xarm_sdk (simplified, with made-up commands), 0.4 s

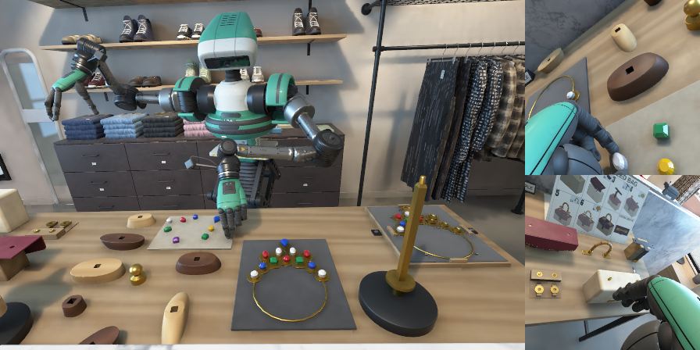R 448 -391 312, 0 0 -100, 94 -34 0, 96, tips 15 -12 123, 21 106 124, 4 106 125, -13 107 122, -28 104 102. L 538 168 21, 1 0 -100, -90 -44 -1, 9, tips 15 -31 124, 15 -66 126, 7 -43 74, -10 -40 66, -21 -39 59. Base. Camera 1066 451 421, -88 -29 -38, -30 95 -3
right.set_servo_cartesian([448.4, -390.8, 311.6, -179.9, 0.1, 70.0])
right.set_gripper_position(850)
right.move_thumb(14.9, -12.0, 123.1)
right.move_index(21.1, 105.6, 124.2)
right.move_middle(3.9, 106.3, 125.3)
right.move_ring(-12.6, 106.7, 121.6)
right.move_little(-28.1, 104.4, 102.2)
left.set_servo_cartesian([538.3, 167.9, 21.2, -179.5, -0.5, -63.7])
left.set_gripper_position(78)
left.move_thumb(15.2, -30.9, 124.2)
left.move_index(14.7, -66.0, 126.2)
left.move_middle(6.6, -43.5, 74.2)
left.move_ring(-9.8, -40.0, 66.1)
left.move_little(-21.2, -38.7, 59.4)
base.move(0.0, 0.0, 0.0)

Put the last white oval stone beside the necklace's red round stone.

right.set_servo_cartesian([448.6, -390.4, 311.7, -179.9, 0.1, 70.0])
left.set_servo_cartesian([537.0, 167.7, 18.4, -180.0, -0.3, -63.6])
left.set_gripper_position(0)
left.move_thumb(15.2, -37.1, 122.5)
left.move_index(15.8, -55.3, 123.3)
left.move_middle(6.6, -43.5, 71.7)
left.move_ring(-9.8, -40.0, 63.6)
left.move_little(-20.7, -39.2, 56.9)
base.move(0.0, -0.1, 0.0)
